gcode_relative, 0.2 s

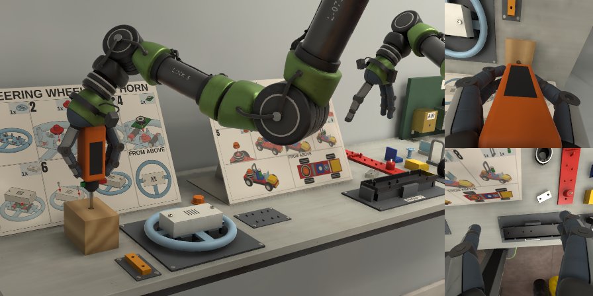R 619 -138 193, 14 5 -99, 30 -95 0, 126, tips 0 -75 146, 12 74 147, -12 74 147. L 402 598 147, 0 0 -100, -30 95 0, 35, tips 0 26 145, 12 -27 146, -12 -27 146. Base. Camera -691 721 524, 90 -32 -28, -31 -95 7

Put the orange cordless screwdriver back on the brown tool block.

T2 G91 G1 X-0.1 Y0.1 Z-6.1 A0.0 B0.0 C0.0 S20.5
